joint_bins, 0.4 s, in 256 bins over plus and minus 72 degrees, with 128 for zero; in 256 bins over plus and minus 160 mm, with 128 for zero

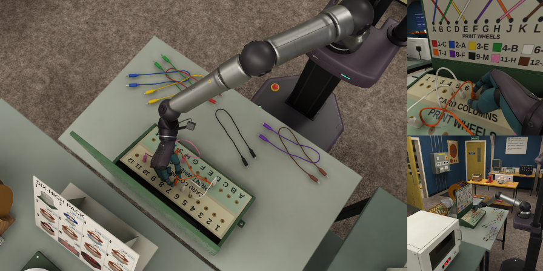R joints 24 84 -16 46 -75 -64 95, 758 -171 933, 30 64 -71, 92 -1 39, 10, tips 15 29 125, 15 65 125, 6 44 74, -10 41 65, -21 39 58. Torso joints 791. Base. Camera 910 75 2192, -25 -20 -95, -61 80 -1

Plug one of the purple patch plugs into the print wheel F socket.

131 114 131 153 133 126 107 27 128 128 128 128 128 128 128 128 128 128 127 128 128 128 129 128 128 128 128
